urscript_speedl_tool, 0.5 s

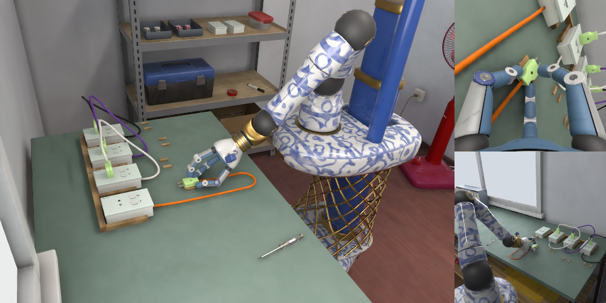R -56 664 890, -76 58 -30, -59 -42 69, 27, tips 0 -21 147, 19 11 146, -18 11 147. Base. Camera 686, 3 54 84, 100 -5 0

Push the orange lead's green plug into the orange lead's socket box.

speedl(in_tool([-0.004, -0.003, 0.000, 0.00, 0.00, 0.00]), a=5)
rq_move(222)
set_thumb([0.000, -0.003, -0.001])
set_index([-0.009, -0.005, 0.000])
set_middle([-0.002, 0.001, 0.000])
set_base([0.000, 0.000, 0.000])
